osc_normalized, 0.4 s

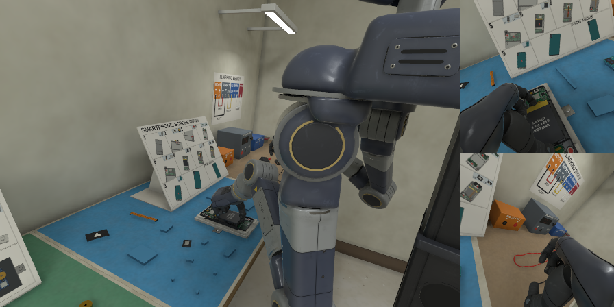R 482 -360 120, 32 -12 -94, 82 -46 33, 22, tips 17 21 106, 17 72 108, 6 44 75, -10 40 66, -21 39 60. L 390 13 32, 10 -33 -94, -96 -28 0, 52, tips 15 0 124, 15 -89 125, 6 -45 63, -10 -43 56, -22 -41 51. Base. Camera -62 542 434, 64 -72 -28, -73 -68 8

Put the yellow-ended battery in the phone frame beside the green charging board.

[0.000, 0.000, 0.000, 0.000, 0.000, 0.000, 0.55, 0.000, 0.000, 0.000, 0.000, 0.000, 0.000, 0.000, 0.000, 0.000, 0.000, 0.000, 0.000, 0.000, 0.000, 0.000, 0.003, 0.000, -0.014, 0.000, 0.000, 0.000, 0.24, 0.000, 0.000, 0.000, 0.000, 0.000, 0.000, 0.000, 0.000, 0.000, 0.000, 0.000, 0.000, 0.000, 0.000, 0.000, 0.000, 0.000, 0.000]
